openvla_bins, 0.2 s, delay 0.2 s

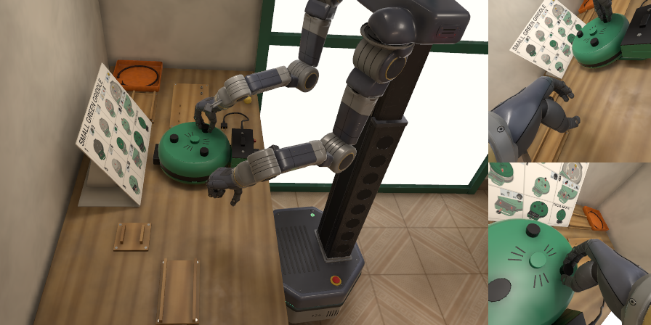R -133 -124 1519, -8 72 69, -77 -48 42, 20, tips 15 28 124, 24 63 125, 6 64 125, -10 43 56, -22 41 51. L -54 98 1236, -8 72 69, 82 44 -36, 41, tips 15 -19 125, 24 -74 125, 6 -75 125, -10 -40 66, -21 -39 59. Base. Camera 1092, 8 -72 -69

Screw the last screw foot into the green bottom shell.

129 128 128 123 168 166 13 128 128 128 128 128 128 128 128 128 128 128 128 128 128 128 128 128 128 128 128 128 109 128 128 128 128 128 128 128 128 128 128 128 128 128 128 128 128 128 128
